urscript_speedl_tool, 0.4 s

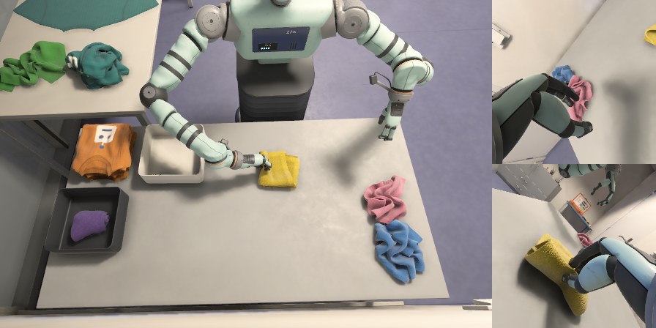R 33 995 453, 39 92 0, 92 -39 1, 2, tips 14 33 103, 18 48 104, 3 49 104. L 408 835 508, 0 100 9, 7 -9 99, 39, tips 13 -14 104, 18 -65 105, 3 -65 105. Base. Camera 1797, -3 91 42, 100 3 0

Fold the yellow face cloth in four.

speedl(in_tool([0.000, -0.019, 0.014, -0.02, 0.00, 0.00]), a=5) # right
rq_move(255) # right
set_thumb([-0.003, -0.020, 0.010]) # right
set_index([0.000, 0.016, 0.008]) # right
set_middle([-0.001, 0.008, 0.003]) # right
speedl(in_tool([0.000, 0.000, 0.000, 0.00, 0.00, 0.00]), a=5) # left
rq_move(132) # left
set_thumb([0.000, 0.000, 0.000]) # left
set_index([0.000, 0.000, 0.000]) # left
set_middle([0.000, 0.000, 0.000]) # left
set_base([0.000, 0.000, 0.000])
